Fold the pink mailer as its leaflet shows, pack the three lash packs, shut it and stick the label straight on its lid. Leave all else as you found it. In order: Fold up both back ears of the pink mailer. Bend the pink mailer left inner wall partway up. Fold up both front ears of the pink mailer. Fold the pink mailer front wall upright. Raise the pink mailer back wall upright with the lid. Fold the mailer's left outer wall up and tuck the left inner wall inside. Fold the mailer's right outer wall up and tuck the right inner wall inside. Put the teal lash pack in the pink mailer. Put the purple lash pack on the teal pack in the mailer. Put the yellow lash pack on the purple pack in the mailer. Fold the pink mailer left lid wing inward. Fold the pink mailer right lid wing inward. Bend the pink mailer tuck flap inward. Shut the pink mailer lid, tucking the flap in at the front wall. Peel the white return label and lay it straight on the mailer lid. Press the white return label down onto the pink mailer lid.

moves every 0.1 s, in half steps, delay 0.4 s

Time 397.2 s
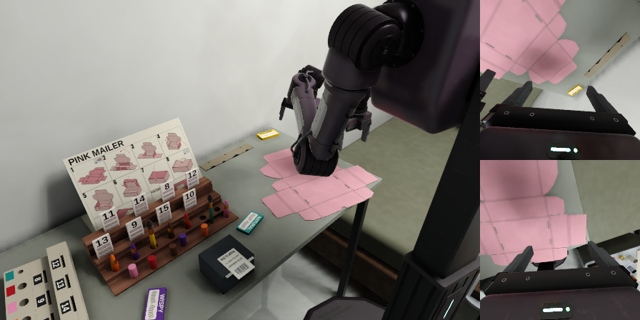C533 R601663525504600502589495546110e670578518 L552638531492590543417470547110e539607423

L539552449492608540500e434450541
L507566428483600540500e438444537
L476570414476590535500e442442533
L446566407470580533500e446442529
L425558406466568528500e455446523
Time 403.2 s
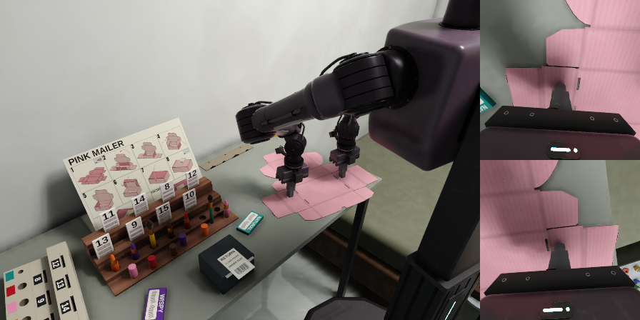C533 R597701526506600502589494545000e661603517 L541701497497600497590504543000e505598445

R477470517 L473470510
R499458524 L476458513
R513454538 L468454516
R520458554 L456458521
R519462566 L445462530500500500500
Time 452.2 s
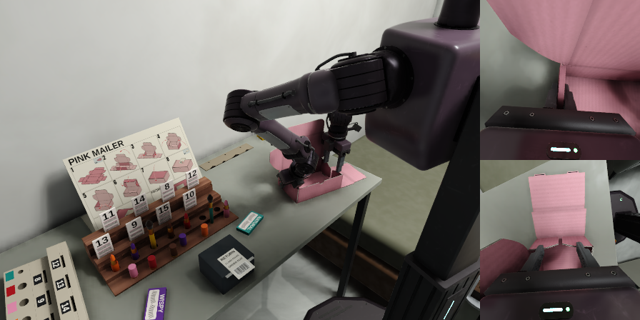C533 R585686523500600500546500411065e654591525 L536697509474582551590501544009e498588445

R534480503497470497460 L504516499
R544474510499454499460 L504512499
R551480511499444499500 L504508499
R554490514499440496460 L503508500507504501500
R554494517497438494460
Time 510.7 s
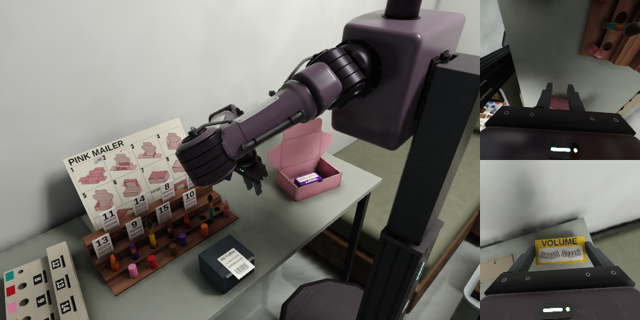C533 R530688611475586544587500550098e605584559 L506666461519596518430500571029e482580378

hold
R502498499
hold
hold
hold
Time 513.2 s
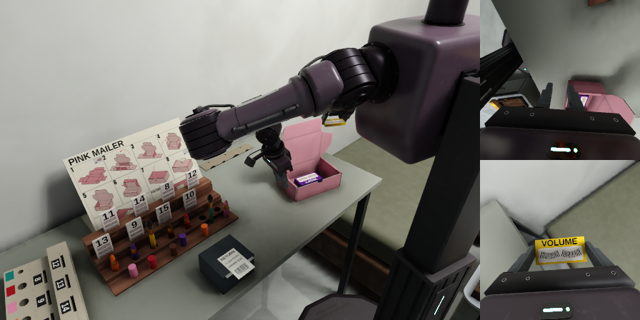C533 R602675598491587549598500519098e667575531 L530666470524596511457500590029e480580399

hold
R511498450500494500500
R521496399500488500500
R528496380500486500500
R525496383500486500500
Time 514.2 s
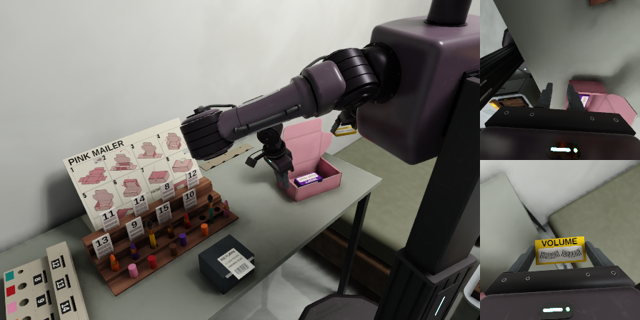C533 R609674568485586548595500531098e685573526 L530666470524597511457500590029e480580399

R497500401500488500500
R469502419499492501500
R443502438499496501500
R419504454
R404504462
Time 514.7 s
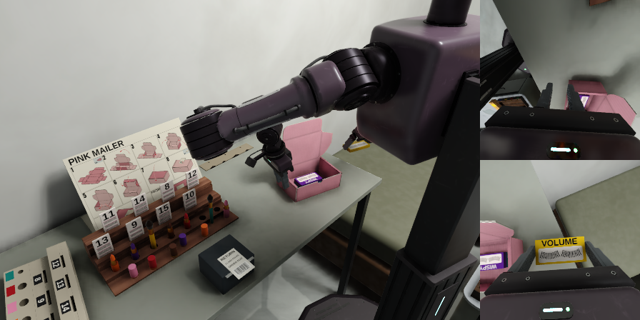C533 R612674539479586546591500542098e694572520 L530666470524596511457500590029e480580399

R399502465
R399502465e393562506
R400504466
R401504468
R406508469
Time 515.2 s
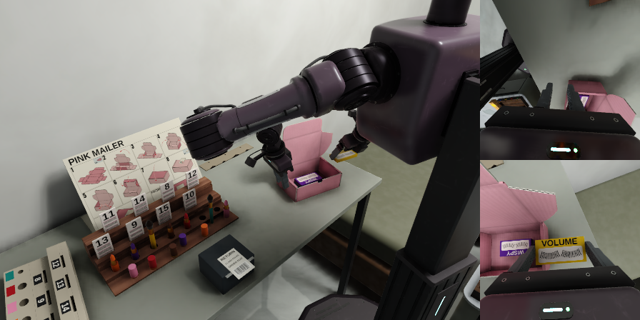C533 R590675526478587545590500544098e673585526 L530666470524596511457500590029e480580399

R419516473
R446530482
R473542494
R493552502
R502556504
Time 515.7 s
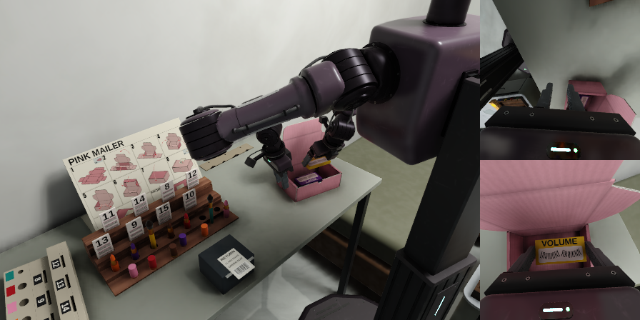C533 R565677518478587545590500544098e651597523 L530666470524596511457500590029e480580399

R503544503
R501528501
R501512499
R503502497
hold
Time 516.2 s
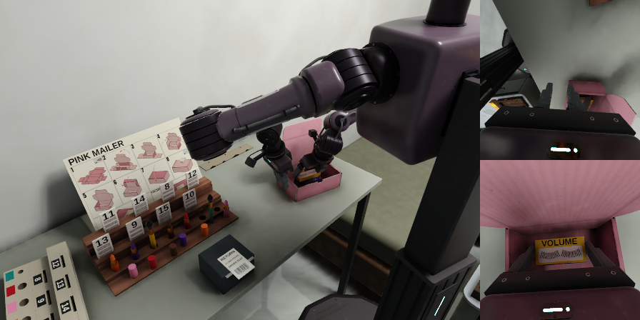C533 R559691517478587545590500544098e640600521 L530666470524596511457500590029e480580399

hold
R503502497500500500512
hold
hold
hold
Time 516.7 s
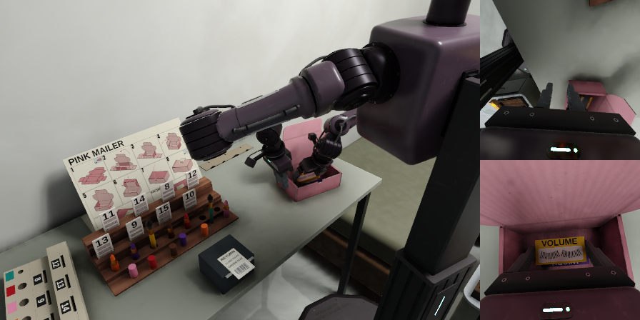C533 R559693517478586545590500544098e640600521 L530666470524596511457500590029e480580399

hold
R503498500
R505476494 L500496511503500497534
R511436486 L494490533505500489500
R522416485492506503496 L490486548507500484500
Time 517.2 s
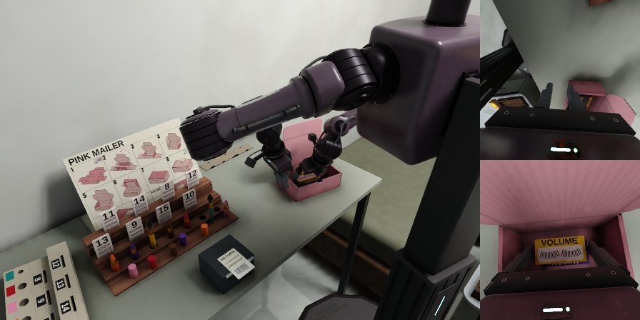C533 R559693517478586545590500544110e639600520 L530666470524596511457500590029e480580399

R538426495480516506500e557510498 L487484554508500483500
R554442504468526511500e569502499 L487484554508500483500
R564456511457536514500 L487484554511500483500
R570464516452540516500 L489486553509500484500
R571464518451540517496 L489486553508498483500
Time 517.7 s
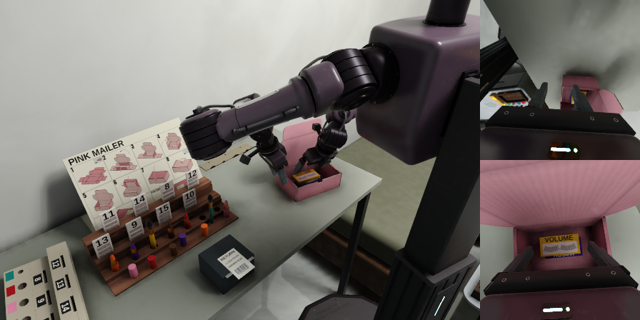C533 R563679515478589540592505539110e648601521 L527664479534593515457501590062e480581401

R569464521451540517500 L489484553508498483500
R567466525451540517496 L487484551508500483500
R564466528451540517500 L487484551508500483500
R562466531451540517496 L486484553511500483500
R556468534448540517500 L486484553511500483500
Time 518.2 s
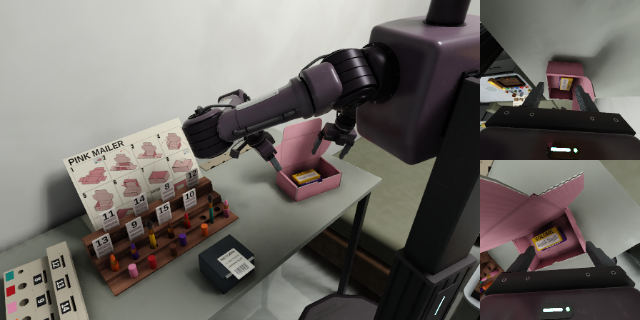C533 R581668519472596508596528496102e675596519 L524660494548584523457500590063e480583407

R546470535450540518496 L486484550508500483500
R524474536451540517500 L486484550508500483500
R498480537451540517496 L487484551508498483500
R470484540450540518500 L485484551508498483500
R445490541451538517496 L485486551509500484500
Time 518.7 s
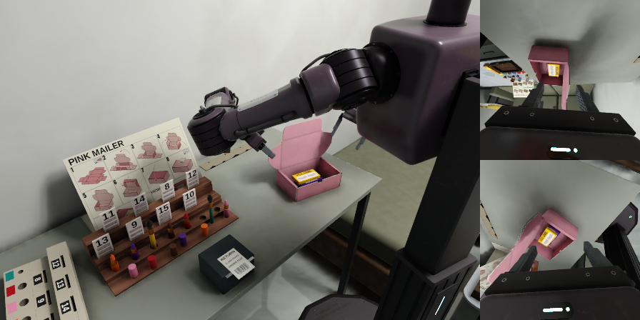C533 R597659529454586478580529447090e695587513 L519656509562573529457500590063e482587416

R432496535458534515500 L489494544508500486497
R430506522466528512496 L494506530505500489500
R434516501479518508500 L502520516
R436524481492508503496 L507532504501500499500
R443526471 L510540498
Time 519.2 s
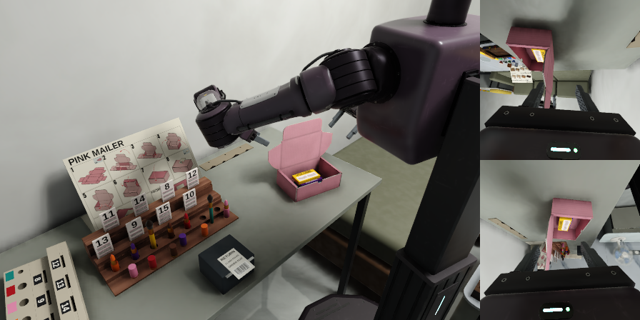C533 R589656539433566465553509416082e691591514 L516653522572561534457500590063e484588427

R450522472501500501496 L511544497
R465514481 L510536498
R487506490500500500496
R500500497
R503498497500500500496
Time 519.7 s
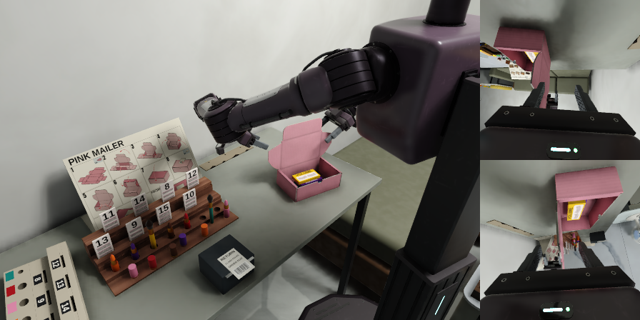C533 R571661537426557464543500410070e679600515 L516661526574557535457500590060e488591435

hold
R500498497500500500496 L501498496
hold
R501498499501500499496
hold
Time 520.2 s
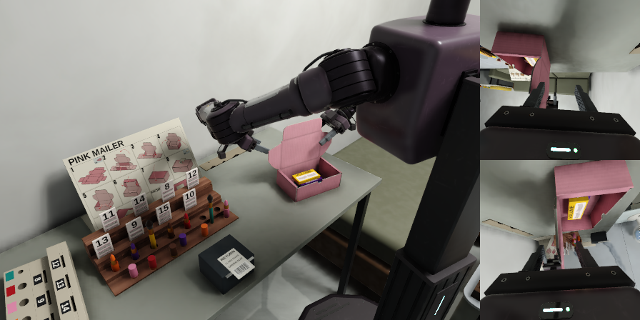C533 R568663536426557464543500410062e676602515 L517665526574558535457500590060e490592436

R501498499501500501496
R501498499
R503498497500500500496
hold
R501498499500500500496
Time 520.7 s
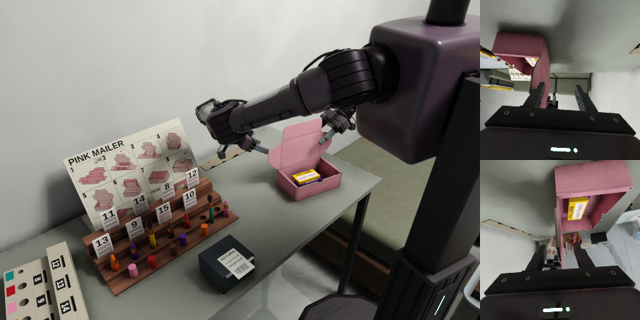C533 R568663536426558465543500410050e676602515 L517665526574558535457500590060e490592436

hold
R501498499500500500496
hold
R500500497500500500496
hold
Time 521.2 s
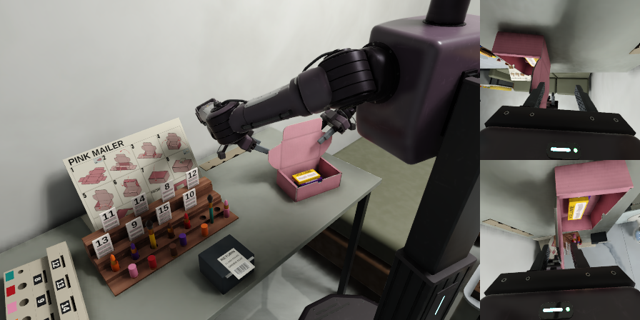C533 R568663536426558465543500410042e676602515 L517665526574558535457500590060e490592436

R501498499500500500496
hold
R503498497500500500496
hold
R501498499500500500496
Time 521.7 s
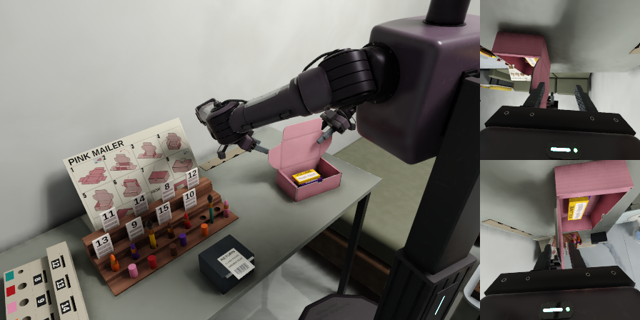C533 R568663536426558464543500410030e676602515 L517665526574558535457500590060e490592436

hold
R500498497501500501496
hold
R503498497500500500496
hold
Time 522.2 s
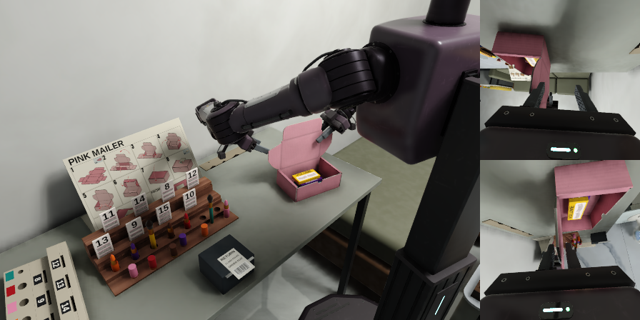C533 R568663536426558464543500410022e676602515 L517665526574558535457500590060e490592436

R501500499500500500496
hold
R501498499500500500497
hold
R501498499500502500497
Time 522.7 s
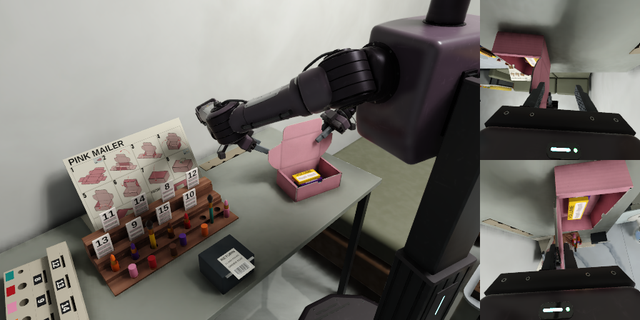C533 R568663536426557464543500410010e676602515 L517665526574558535457500590060e490592436

hold
hold
hold
hold
R500498497500500500506
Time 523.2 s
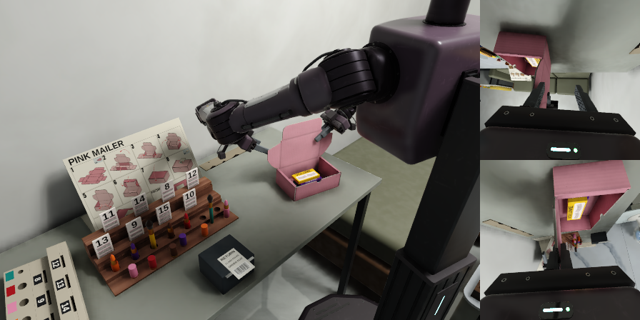C533 R568663536426558465543500410002e676602515 L517665526574558535457500590060e490592436

hold
L503498494
hold
hold
hold
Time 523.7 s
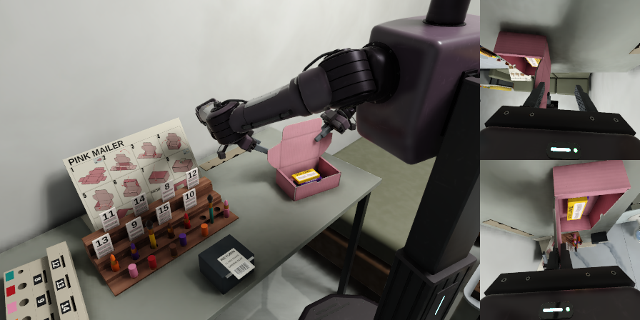C533 R568663536426558465543500410002e676602515 L517665526574558535457500590060e490592436

hold
hold
L505500491500498500500
L512500484
L527500465
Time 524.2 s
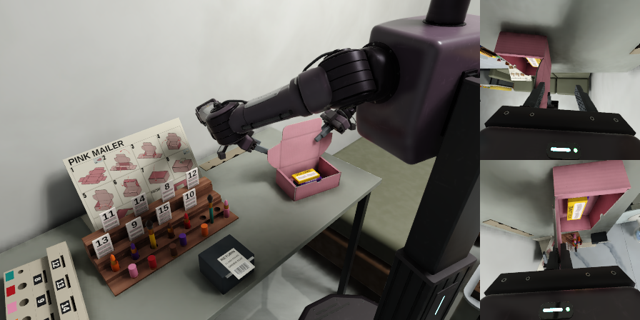C533 R568663536426558465543500410003e676602515 L517665525574558535457500590060e490593436

L541498454
L561500461
L577498482501500499496
L581496508
L569496523
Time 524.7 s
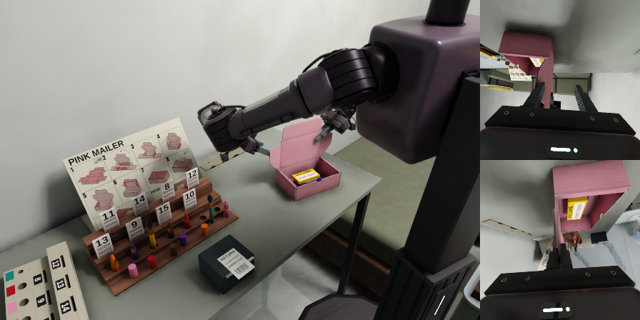C533 R568663535427557464544499410003e676602515 L522665519573558536456500590059e488595426

R499498501501502501500 L549494527500502500496
L529494519500504500500
L514494508500504500496
L507496501500504500500
L501498501501502499496
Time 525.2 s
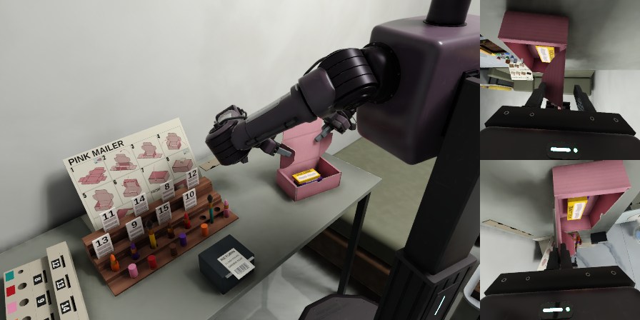C533 R569663536426557464543500410003e676602515 L539665521574557535457500590051e491600425

L501498501501502499500
L501498499500502500496
L501498499
L500500497500500500496
hold
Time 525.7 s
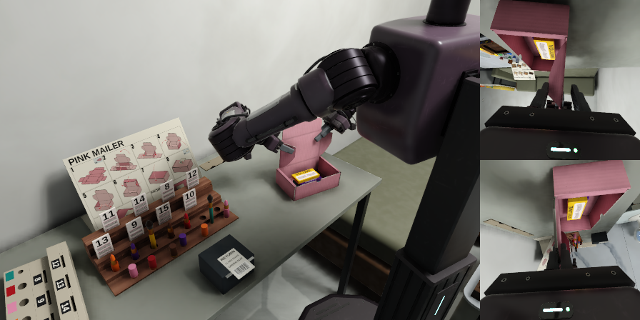C533 R568663536426558465543500410003e676602515 L541664523575557533460500592044e491599428

L500498497501498501496
hold
L499498499500500500496
hold
L500498500500500500496
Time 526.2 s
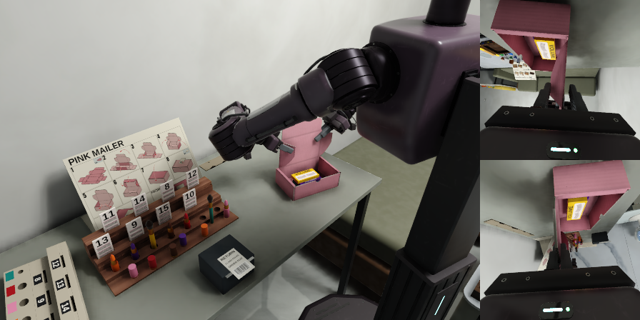C533 R568663536426558465542500409003e676602514 L541664523575557533460500592032e491599428

hold
L501498499500500500496
hold
L500498497500500500496
hold
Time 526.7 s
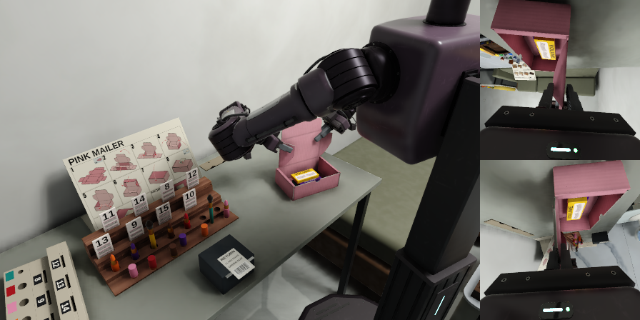C533 R568663536426557466542500409003e676602514 L541664523575557532460500592024e491599428

L500498497500500500496
hold
L501500499500500500497
hold
L501498496501500501497
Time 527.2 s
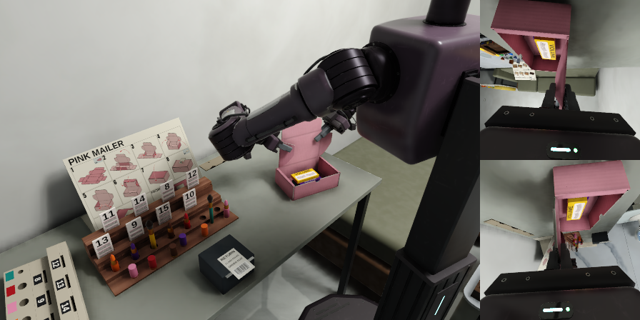C533 R568663536426557465543500409003e676602514 L541664523575557532461500592013e492599429

L501498496
hold
hold
L501498499500500500497
hold
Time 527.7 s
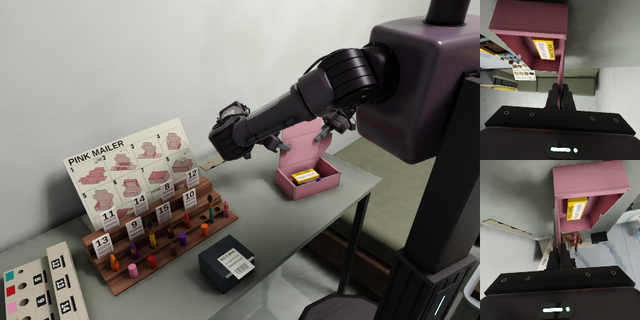C533 R568663536426557465543500410003e676602514 L541664523575557533460500592007e491599428

hold
L501498496500500500500
R503498497500500500519
hold
hold
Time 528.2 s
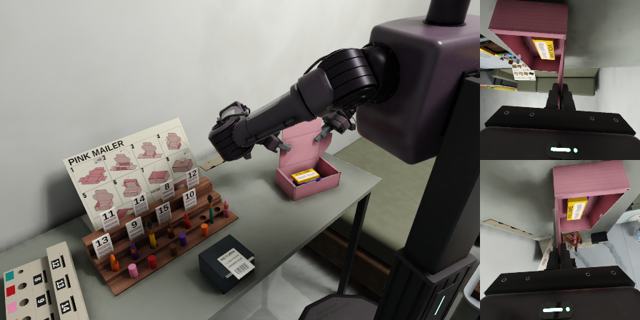C533 R568663536426557465543500410003e676602515 L541664523575557533460500592006e491599428

hold
hold
hold
R506494500500500500510
R527478515
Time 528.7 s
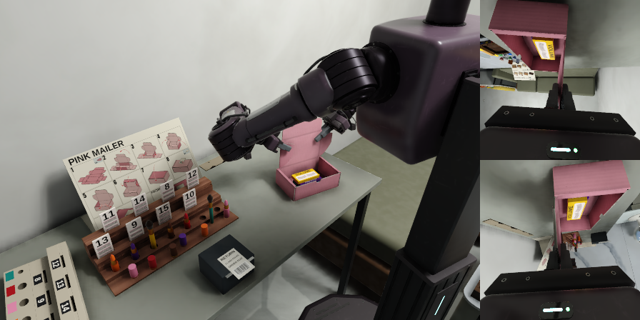C533 R568663536426557465543500410010e676602515 L541664523575557533460500592006e491599428

R555458530 L501498499
R569448538500498500500
R565450542500498500531
R537466554
R508486565500500500514
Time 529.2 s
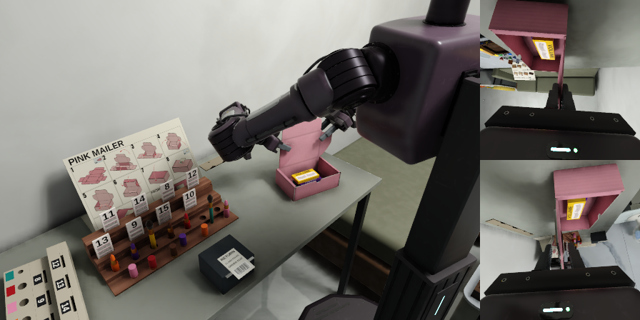C533 R572660538426558465543500410032e678601515 L541664523575557533460500592006e491599428

R485510560
R477534547
R479554519
R487560496
R497542489501500501500
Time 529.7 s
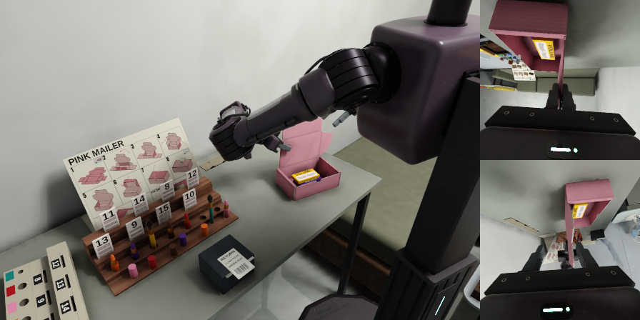C533 R582652555426557464543500410063e676593521 L541664523575558533460500592006e492599428

R501520493
hold
hold
hold
R501498496
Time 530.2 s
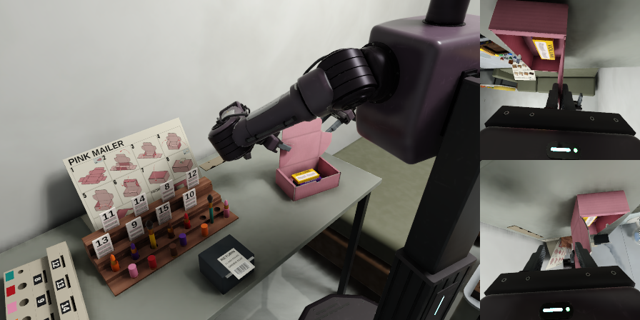C533 R579664557426557464544500410060e667595523 L541664523575557533460500592006e491599428

R501498493
R504500481
R507502466
R513500449
R511498436
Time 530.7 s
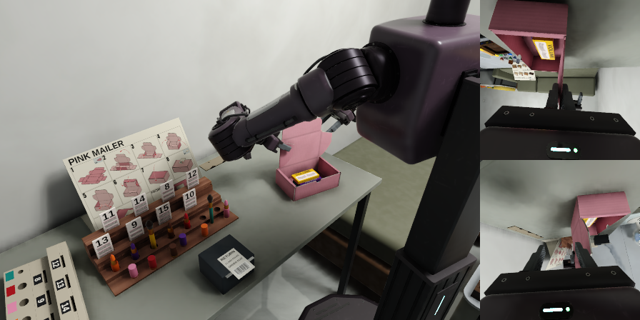C533 R579665556426557464544500410060e668595522 L541664523575557533460500592006e491599428

R491498428
R465498429500500500495
R446496444
R439496459
R448494476499498501500
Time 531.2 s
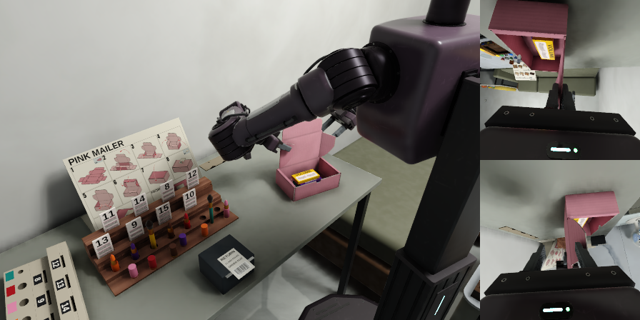C533 R580665543426557465544500410060e679599515 L541664522575557532461500592006e491599429

R466494487499496501500
R486494495500496500496
R494496497500496500500
R499498499500496500496
hold
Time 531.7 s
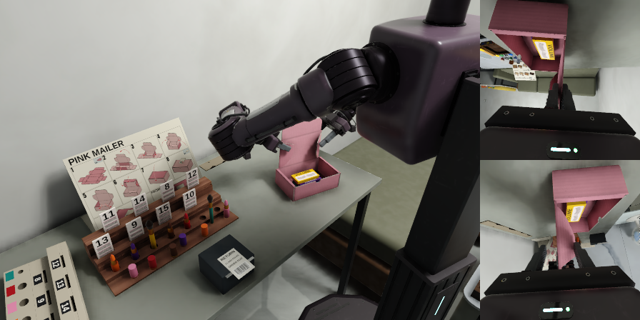C533 R567664534427557463545500411055e674603514 L540664523575557532461500592006e491599429

R500498500500500500496
hold
R501498499500500500496
hold
R501498499500500500496
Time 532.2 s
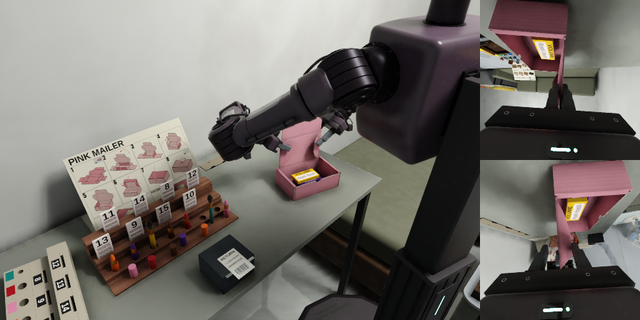C533 R566664534428557461548500412043e672603516 L541664523575557533460500592006e491599428

hold
R503498500501500501496
hold
R501498499500500500496
R501498499
